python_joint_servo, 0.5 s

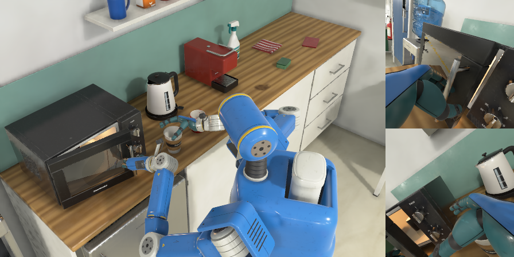R joints -39 70 27 133 23 -20 132, 483 -375 1072, 69 67 -27, 70 -72 0, 96, tips 15 -12 123, 21 106 124, 4 106 126. L joints 54 4 -53 99 -6 -85 127, 584 -198 1037, 47 -70 -54, -83 -56 0, 29, tips 15 -25 125, 21 -69 125, 5 -69 125. Torso joints 609. Base. Camera -8 920 2171, 22 -75 -62, -97 -26 -3
right.servo_j([-0.688, 1.227, 0.469, 2.325, 0.409, -0.344, 2.307])
right.gripper.move(0.096)
right.move_thumb(0.015, -0.012, 0.123)
right.move_index(0.021, 0.106, 0.124)
right.move_middle(0.004, 0.106, 0.126)
left.servo_j([0.943, 0.075, -0.918, 1.723, -0.112, -1.475, 2.222])
left.gripper.move(0.029)
left.move_thumb(0.015, -0.025, 0.125)
left.move_index(0.021, -0.069, 0.125)
left.move_middle(0.005, -0.069, 0.125)
torso.move(0.609)
base.move(0.000, 0.000, 0.000)

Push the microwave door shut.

right.servo_j([-0.690, 1.224, 0.471, 2.329, 0.408, -0.347, 2.306])
right.move_index(0.021, 0.106, 0.125)
left.servo_j([1.169, -0.050, -0.980, 1.341, -0.075, -1.470, 2.429])
left.move_index(0.021, -0.070, 0.125)
